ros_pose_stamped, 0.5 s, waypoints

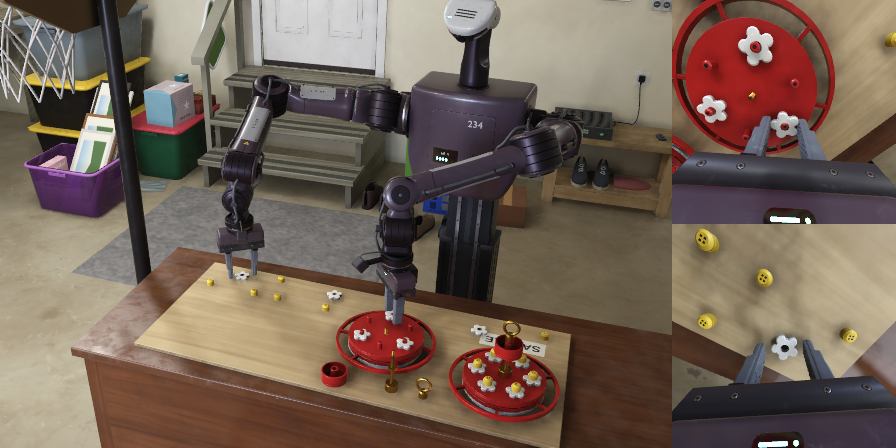R 462 -449 28, 0 0 -100, 65 -76 0, 48. L 527 -23 66, 0 0 -100, -74 -67 0, 34. Base. Camera 1755 374 954, -81 -36 -46, -41 91 1
right_pose: {position: {x: 0.4620, y: -0.4486, z: 0.0275}, orientation: {x: -0.938, y: -0.347, z: 0.002, w: 0.001}}
right_gripper: {position: 0.0483}
left_pose: {position: {x: 0.5268, y: -0.0231, z: 0.0657}, orientation: {x: 0.913, y: -0.408, z: -0.001, w: 0.000}}
left_gripper: {position: 0.0343}
base: {forward: 0.0000, left: 0.0000, turn_left: 0.000}

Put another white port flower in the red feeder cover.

right_pose: {position: {x: 0.4618, y: -0.4487, z: 0.0215}, orientation: {x: -0.939, y: -0.344, z: 0.001, w: 0.000}}
left_pose: {position: {x: 0.5263, y: -0.0233, z: 0.0599}, orientation: {x: 0.913, y: -0.408, z: 0.000, w: 0.000}}
left_gripper: {position: 0.0000}
base: {forward: 0.0000, left: 0.0001, turn_left: 0.000}
